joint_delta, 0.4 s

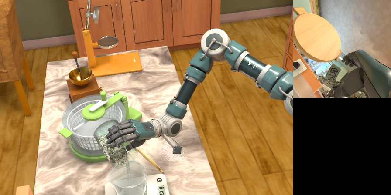R joints 33 108 -74 103 109 60 -30, 468 -604 226, 84 -47 -27, 40 20 89, 82, tips 19 -2 125, 20 97 125, 4 94 125, -13 96 122, -28 99 105. Torso joints 733. Camera 1066 50 1128, -59 -50 -63, -60 80 -7

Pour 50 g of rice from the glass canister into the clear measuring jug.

R505495490496518511544485t499544496i500476501m500486499r500494500l500500500
